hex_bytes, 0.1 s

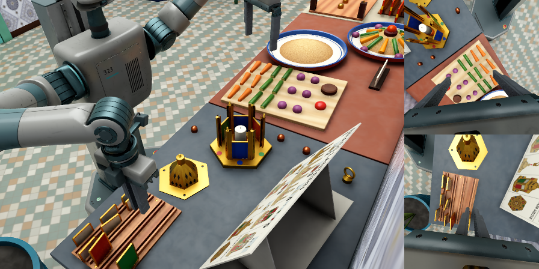R -196 642 477, 0 100 1, 85 0 -52, 14. L 155 552 1077, 0 100 0, -48 0 88, 128. Base. Camera 794, -5 67 74, 100 8 0

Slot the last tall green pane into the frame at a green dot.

7067FF86F7FE8017EDE45800800800800800800000800800800
